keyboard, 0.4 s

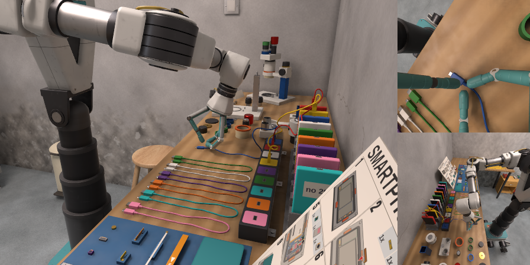R 12 411 916, -34 94 5, 93 34 -16, 12, tips 0 -13 167, 11 6 168, -10 6 167. Base. Camera 409, 0 36 93, 100 1 0

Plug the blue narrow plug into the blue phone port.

> a5 f6
